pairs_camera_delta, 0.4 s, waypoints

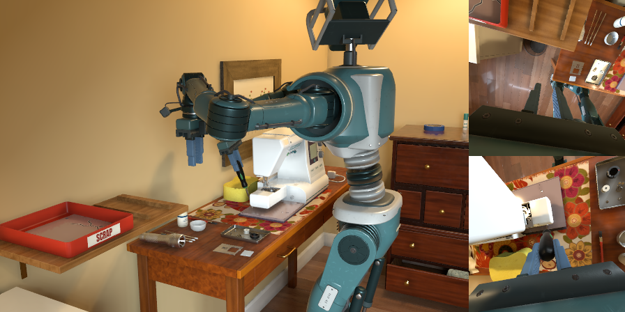R 15 41 1863, 34 92 22, -43 36 -83, 25. L -107 12 1318, 1 98 22, 48 -20 85, 24. Base. Camera 1382, -2 -98 -21

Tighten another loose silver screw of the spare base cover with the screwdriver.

R: position x=-1 y=+3 z=+1 rotation rx=+17.4 ry=+47.0 rz=+11.3 grip=-25 | L: position x=+0 y=+0 z=+0 grip=+1 | base forward=+0 left=+0 turn_left=+0.0
